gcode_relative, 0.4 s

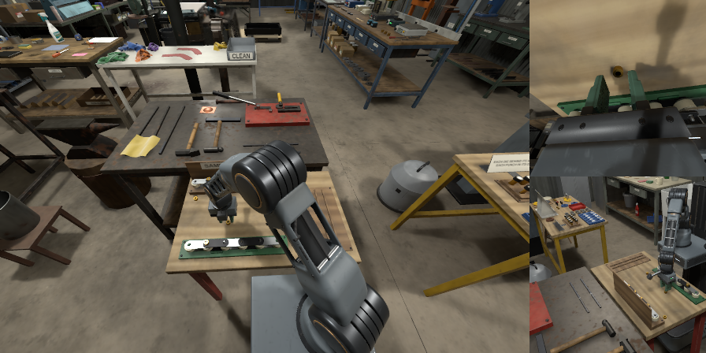R 409 296 47, 0 0 -100, 0 -100 0, 32. Base. Camera 18 163 724, 66 -3 -75, -5 -100 0

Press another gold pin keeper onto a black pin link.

G91 G1 X-0.4 Y0.1 Z-26.6 A-0.1 B0.1 C0.0 S32.3
